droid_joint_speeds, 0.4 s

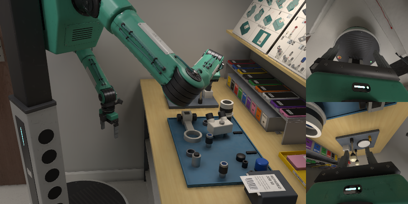R joints 6 58 -21 108 75 -55 146, 531 -336 964, 37 49 -79, -80 60 0, 52. L joints 38 18 -115 88 33 -60 99, 269 46 652, 0 0 -100, 0 -100 0, 110. Torso joints 811. Base. Camera -518 -1132 1494, 62 66 -43, 73 -68 2

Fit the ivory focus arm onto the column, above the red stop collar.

[-1.10, 0.42, 0.42, 0.22, 0.34, 0.72, -0.38, 0.53, 0.00, 0.00, 0.00, 0.00, 0.00, 0.00, 0.00, 0.00, 0.000, 0.000, 0.000, 0.000]
